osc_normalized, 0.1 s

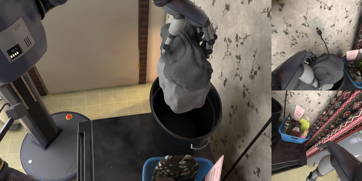R 604 -345 303, 0 0 -100, 100 0 0, 96, tips 15 -12 123, 21 106 124, 4 106 125, -13 107 122, -28 104 102. L 708 65 433, 10 -18 -98, -84 -54 1, 80, tips 0 3 124, 22 -93 125, 4 -92 126, -12 -92 121, -29 -88 108. Camera 812 -349 815, -31 53 -79, 87 50 -1

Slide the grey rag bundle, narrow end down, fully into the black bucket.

[0.000, 0.000, 0.000, 0.000, 0.000, 0.000, -1.00, 0.000, 0.000, 0.000, 0.000, 0.000, 0.000, 0.000, 0.000, 0.000, 0.000, 0.000, 0.000, 0.000, 0.000, 0.000, 0.043, 0.039, -0.002, 0.000, 0.000, 0.000, -0.36, 0.000, 0.000, 0.000, 0.000, 0.000, 0.000, 0.000, 0.000, 0.000, 0.000, 0.000, 0.000, 0.000, 0.000, 0.000]
